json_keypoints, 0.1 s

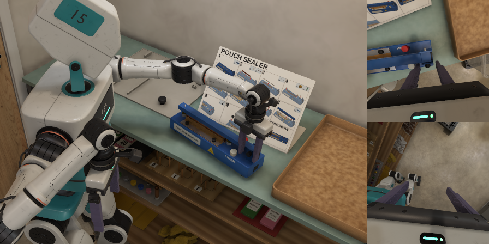R 261 -340 265, 0 0 -100, 0 -100 0, 128. L 624 126 106, 0 0 -100, 83 -56 0, 52. Base. Camera 581 -1134 1250, -12 77 -63, 98 18 3
{"right": {"points": [260.6, -339.7, 385.0, 260.5, -265.7, 265.0, 260.5, -413.7, 265.0]}, "left": {"points": [624.0, 126.2, 225.5, 653.3, 106.1, 105.5, 593.9, 146.1, 105.6]}, "base": [0.0, 0.0, 0.000]}

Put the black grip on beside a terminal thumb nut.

{"right": {"points": [260.5, -339.7, 385.0, 260.5, -265.7, 265.0, 260.5, -413.7, 265.0]}, "left": {"points": [623.6, 125.8, 225.6, 653.2, 105.9, 105.6, 593.8, 145.8, 105.7]}, "base": [0.0, 0.1, 0.000]}
